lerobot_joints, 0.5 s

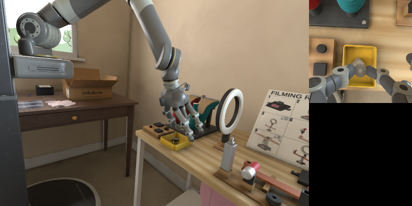R joints 38 49 -25 103 57 43 -28, 443 -471 92, 35 -3 -94, -8 -100 0, 16, tips 0 -21 175, 30 94 176, 0 18 177, -30 94 176. Torso joints 779. Base. Camera -63 -826 312, 69 69 -22, 72 -69 8
{"j1.pos": 38.5, "j2.pos": 49.2, "j3.pos": -25.1, "j4.pos": 102.5, "j5.pos": 56.9, "j6.pos": 42.8, "j7.pos": -28.2, "grip.pos": 11, "thumb_x.pos": 0.0, "thumb_y.pos": -21.4, "thumb_z.pos": 175.0, "index_x.pos": 30.3, "index_y.pos": 94.2, "index_z.pos": 176.4, "middle_x.pos": 0.0, "middle_y.pos": 17.9, "middle_z.pos": 177.3, "ring_x.pos": -30.3, "ring_y.pos": 94.2, "ring_z.pos": 176.4, "t1.pos": 778.7, "forward.pos": 0.0, "left.pos": 0.0, "turn_left.pos": 0.0}

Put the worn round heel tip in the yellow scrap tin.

{"j1.pos": 39.5, "j2.pos": 55.6, "j3.pos": -22.2, "j4.pos": 98.3, "j5.pos": 61.4, "j6.pos": 39.9, "j7.pos": -29.3, "grip.pos": 1, "thumb_x.pos": 0.0, "thumb_y.pos": 6.6, "thumb_z.pos": 162.0, "index_x.pos": 30.3, "index_y.pos": 94.1, "index_z.pos": 176.4, "middle_x.pos": 0.0, "middle_y.pos": -23.1, "middle_z.pos": 153.3, "ring_x.pos": -30.3, "ring_y.pos": 94.1, "ring_z.pos": 176.4, "t1.pos": 778.7, "forward.pos": 0.1, "left.pos": 0.0, "turn_left.pos": 0.0}
